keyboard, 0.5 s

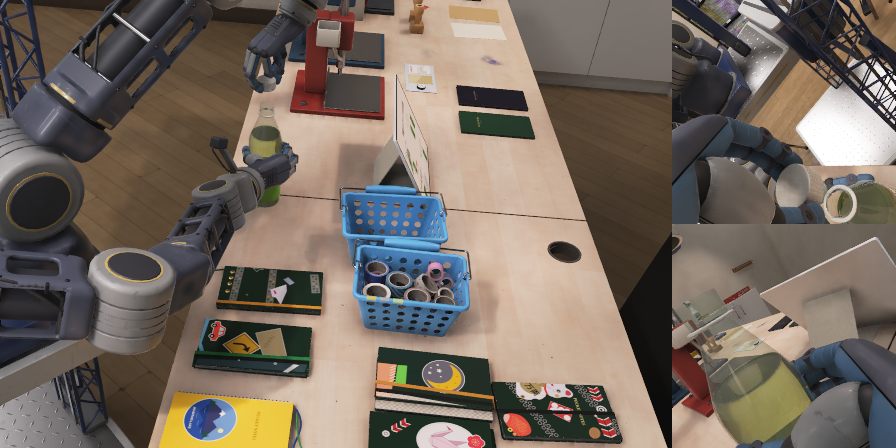R -79 727 1155, -24 17 96, 97 0 24, 52, tips 14 8 105, 17 73 105, 3 73 105, -11 74 102. L -78 592 1158, 0 100 0, 74 0 67, 26, tips 13 -20 104, 20 -59 105, 5 -58 105, -8 -36 47. Camera 839, 4 61 79, 100 -7 0

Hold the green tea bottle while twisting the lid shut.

R> x15 L> f14 x15
